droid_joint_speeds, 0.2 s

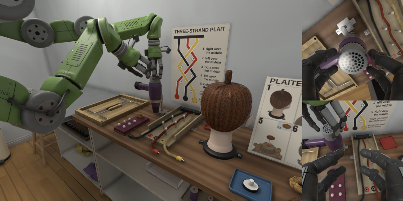R joints -19 -40 77 94 16 -100 135, 536 -106 284, 76 0 -65, 0 -100 0, 27, tips 18 -22 147, 18 22 146, -18 22 146, -18 -22 147. L joints -20 69 14 18 136 126 -144, 677 -25 235, 0 0 -100, -50 -87 0, 56, tips 18 36 146, 18 -36 147, -18 -36 147, -18 36 147. Torso joints 687. Base. Camera 46 -635 419, 65 67 -35, 71 -71 -4

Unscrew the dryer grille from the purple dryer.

[0.00, 0.00, 0.00, 0.00, 0.00, 0.00, 0.00, 0.78, 0.000, 0.000, 0.000, 0.000, 0.000, 0.000, 0.000, 0.000, 0.000, 0.000, 0.000, 0.000, 0.00, -0.01, -0.10, 0.04, 0.06, -0.10, 0.06, 0.55, 0.000, 0.000, 0.000, 0.000, 0.000, 0.000, 0.000, 0.000, 0.000, 0.000, 0.000, 0.000, 0.000, 0.000, 0.000, 0.00]
